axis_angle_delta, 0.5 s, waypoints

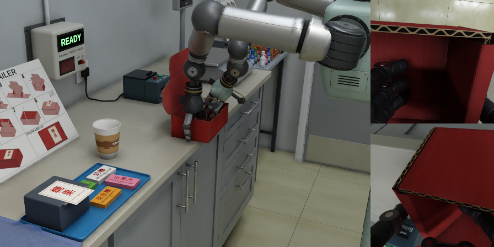R 563 -125 959, 52 -27 -81, -4 94 -34, 60, tips 0 -38 145, 23 53 146, 0 40 147, -23 -22 97. L 553 57 920, 0 -1 -100, -4 100 -1, 58, tips 0 39 145, 23 -36 147, 0 -36 147, -23 -37 147. Base. Camera -88 1514 1598, 39 -84 -37, -90 -43 2

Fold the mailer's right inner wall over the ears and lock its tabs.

right position: 0.1 0.0 -0.1; rotation: -0.98 -0.17 0.03 0.1; gripper: 0.8; thumb: 0.0 3.3 -0.9; index: 0.0 -1.5 0.0; middle: 0.0 -2.0 -0.4; ring: 0.0 0.0 0.0
left position: -0.2 0.3 -0.8; rotation: 0.97 0.26 0.02 1.7; gripper: 5.8; thumb: 0.0 0.1 0.0; index: 0.0 0.0 0.1; middle: 0.0 0.0 0.1; ring: 0.0 0.1 0.1
base: 0.0 0.0 0.0
